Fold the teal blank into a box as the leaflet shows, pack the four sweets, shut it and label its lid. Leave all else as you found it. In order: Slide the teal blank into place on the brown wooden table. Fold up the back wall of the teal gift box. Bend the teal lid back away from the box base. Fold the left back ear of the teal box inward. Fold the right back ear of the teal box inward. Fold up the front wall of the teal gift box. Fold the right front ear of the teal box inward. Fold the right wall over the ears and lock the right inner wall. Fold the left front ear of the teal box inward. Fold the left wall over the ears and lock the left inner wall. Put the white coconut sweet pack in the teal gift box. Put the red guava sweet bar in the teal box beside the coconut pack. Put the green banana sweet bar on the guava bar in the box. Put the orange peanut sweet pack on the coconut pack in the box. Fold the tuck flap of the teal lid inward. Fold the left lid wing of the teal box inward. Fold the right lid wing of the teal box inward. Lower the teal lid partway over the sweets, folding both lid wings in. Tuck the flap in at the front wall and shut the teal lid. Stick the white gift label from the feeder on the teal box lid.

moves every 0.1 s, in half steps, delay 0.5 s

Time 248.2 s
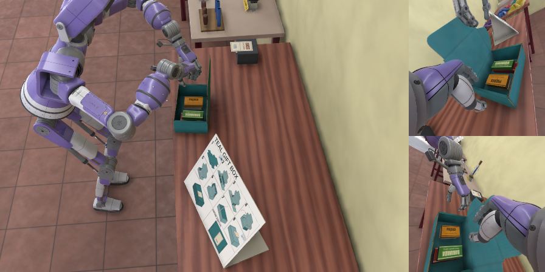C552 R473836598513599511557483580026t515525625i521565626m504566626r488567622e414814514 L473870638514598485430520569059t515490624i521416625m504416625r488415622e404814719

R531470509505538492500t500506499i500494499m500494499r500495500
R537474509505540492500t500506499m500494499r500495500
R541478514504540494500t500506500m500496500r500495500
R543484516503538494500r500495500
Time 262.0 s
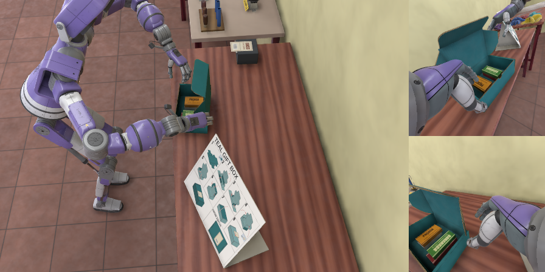C552 R485859558501576565598486515060t515509625i521584625m504584625r487584622e391821497 L460869638493592462417515553060t515491624i521416625m504416625r488415621e396813725

R520496524 L558482523475492510500
L570482504477492510500
L583482493477492512500
L583486487479494510500
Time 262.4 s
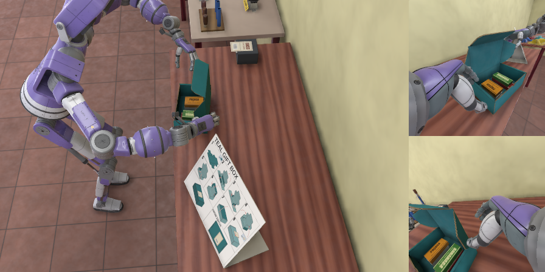C552 R493857562498559580598485513060t515509625i521584625m504584625r487584622e398829505 L470864651488580441411517542060t515491624i521416625m504416625r488415621e392815726

L576486480481494508500
L563488465485494507500
L553488446490494505500
R493500507500498498500 L531490442494498501500
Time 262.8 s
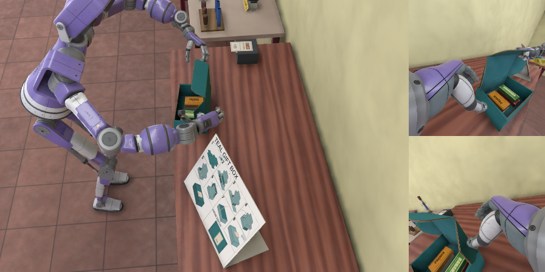C552 R495856565497556583598485513060t515509625i521584625m504584625r487584622e401830507 L484860653485567427408517534060t515491624i521416625m504416625r488415621e401820720

R482502519500496496500e493498493 L498496456498502498500
R474502528500494496500 L474500470500506496500
R473500534498492498500 L470502473500506498500
R481502538500492500500 L475504468500508500500
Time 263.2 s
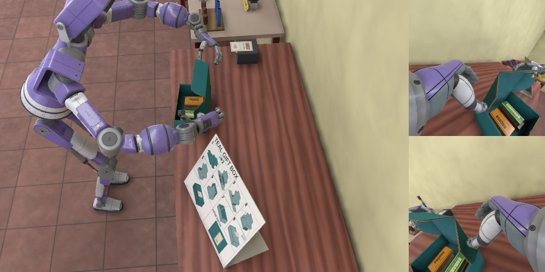C552 R495856565497556583598485513060t515509625i521584625m504584625r487584622e401830507 L498856645484557419406515529060t515491624i521416625m504416625r488415621e412824708

R486502543500492500500 L481502460500508500500
R491502537500492502500 L487502467500508500500t501500500
Rt502499500 L493500483
R499500506500500500500t503499500
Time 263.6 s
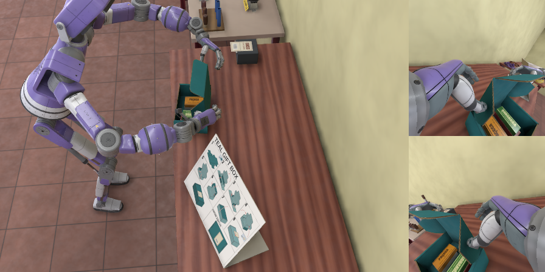C552 R492856570496556583597483516060t514510624i521584625m504584625r487584622e399830506 L496856638483556419407517532060t515491624i521416625m504416625r488415621e413824707

hold
Rt504500500
Lt503499500
R494502503500504496500t502506500i500494500m500494500r500494500 L492502495500494496500t502494500i500506500m500506500r500506500
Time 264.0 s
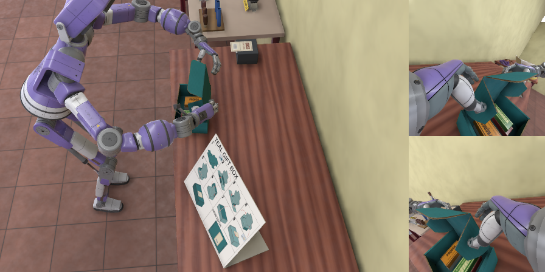C552 R489856577491557582596484522059t513510624i521584625m504584625r487584622e400830507 L493856631479557420408517537060t514491624i521416625m504416625r488415621e413825707

R483504511501512490500t501511500i500489500m500489500r500489500 L481504488499486490500t501489500i500512500m500511500r500511500
R481504516501518488500t501505500i500497500m500499500r500494500 L475504484497482488500t501495500i500503500m500501500r500506500
R487504517501518490500t501516498i500492499m500496499r500495500 L481504482497482490500t501484498i500508499m500504499r500505500
R490506517503516490500t502511498i500495499r500497500 L489504483497484492500t503473494i499514497m500507498r500504500
R489506517503514488500t501505500i500497500m500497500r500496500 L489506483497488490500t503477495i499513498
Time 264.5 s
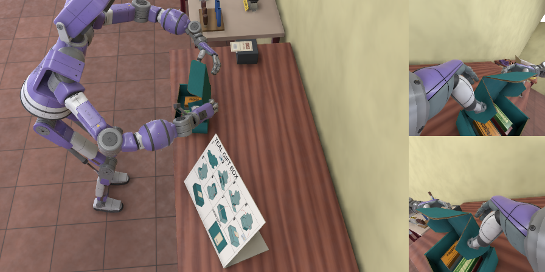C552 R489856577492557582596483522060t514509624i521584625m504584625r487584622e400831507 L493856631479557420408517536060t514491624i521416625m504416625r488415621e413825707

R485506515501508484500t501502500i500498500m500497500r500495500 L481508484495492486500t502484496i500514498m500507499r500504500
R479508514500504478500i500498500 L473512486496496478500t501490497i500513498m500506499r500506500
R473514514498500472500t501503500i500497500m500497500r500497500 L469514489498500472500t500496500i501510499m500504500r500506500
R469518511497500466500i500497500r500498500 L464520493499502466500t499501501i500506499r500506500
